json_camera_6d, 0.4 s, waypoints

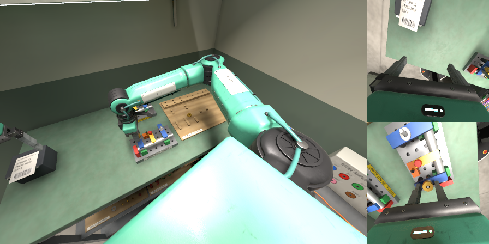R -220 65 582, 0 65 76, 28 73 -63, 36. L -511 108 365, 0 66 75, 77 -48 43, 110. Base. Head -40 48. Camera 1440, 0 -66 -75
{"right": {"position": [-0.220, 0.065, 0.582], "rotation": [0.959, -0.212, 0.187, 0.283, 0.725, -0.628], "gripper": 0.036}, "left": {"position": [-0.511, 0.108, 0.365], "rotation": [-0.641, -0.575, 0.509, 0.768, -0.478, 0.426], "gripper": 0.110}, "base": [0.000, 0.000, 0.000], "head": [-0.695, 0.843]}

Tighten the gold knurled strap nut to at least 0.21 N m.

{"right": {"position": [-0.219, 0.065, 0.582], "rotation": [0.349, -0.704, 0.619, 0.937, 0.265, -0.228], "gripper": 0.036}, "left": {"position": [-0.510, 0.108, 0.365], "rotation": [-0.641, -0.576, 0.508, 0.768, -0.478, 0.426], "gripper": 0.110}, "base": [0.000, 0.000, 0.000], "head": [-0.694, 0.843]}
